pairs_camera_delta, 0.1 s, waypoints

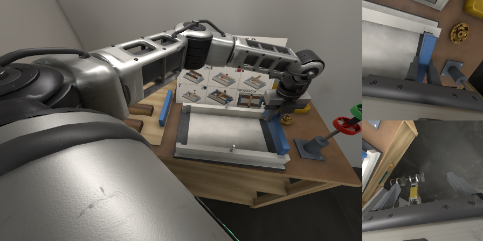R 433 173 151, 0 62 79, 70 56 -44, 110. L 339 -7 507, 15 62 77, 98 0 -19, 19. Base. Head 45 52. Camera 487, 0 -62 -79

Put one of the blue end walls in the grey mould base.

R: position x=+0 y=+0 z=+0 | L: position x=-1 y=+1 z=+1 rotation rx=+0.0 ry=+0.0 rz=-0.1 grip=-19 | base forward=+0 left=+0 turn_left=+0.0 | head pan=-0.3 tilt=-0.1
